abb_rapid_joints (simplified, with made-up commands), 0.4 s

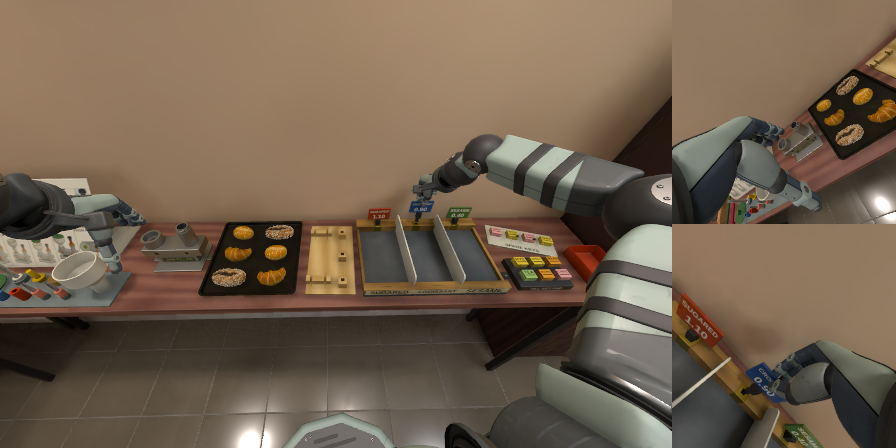R joints 129 50 43 85 49 1 -45, 601 -384 123, 1 -1 -100, 98 -19 1, 0, tips 13 33 104, 20 43 105, 5 43 105, -8 36 46. L joints 158 50 56 117 74 -13 -27, 458 251 280, 0 1 -100, -100 0 0, 81, tips 13 10 103, 18 -89 104, 3 -89 105, -11 -90 102. Torso joints 597. Base. Camera 133 -19 582, 68 -16 -71, -23 -97 0
T_ROB_R: MoveAbsJ [128.6,50.0,43.1,84.9,48.5,1.3,-45.4], v10, fine, tool0;
T_ROB_R: g_MoveTo 0.0;
T_ROB_R: Set_thumb [12.9,33.0,104.2];
T_ROB_R: Set_index [20.2,43.3,104.8];
T_ROB_R: Set_middle [5.4,43.2,105.0];
T_ROB_R: Set_ring [-8.3,35.9,46.5];
T_ROB_L: MoveAbsJ [158.2,49.9,56.4,116.6,73.7,-13.3,-27.5], v10, fine, tool0;
T_ROB_L: g_MoveTo 80.6;
T_ROB_L: Set_thumb [12.6,10.3,103.3];
T_ROB_L: Set_index [17.7,-89.0,104.3];
T_ROB_L: Set_middle [3.4,-89.5,105.3];
T_ROB_L: Set_ring [-10.5,-90.1,102.1];
Set_torso [597.0];
Set_base [0.0,0.0,0.0];

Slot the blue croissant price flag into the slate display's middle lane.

T_ROB_R: MoveAbsJ [127.1,50.2,42.6,85.1,46.8,2.4,-45.3], v40, fine, tool0;
T_ROB_R: Set_thumb [16.8,63.1,87.9];
T_ROB_R: Set_index [16.1,29.6,97.7];
T_ROB_R: Set_middle [3.4,28.9,96.4];
T_ROB_R: Set_ring [-8.2,36.0,46.4];
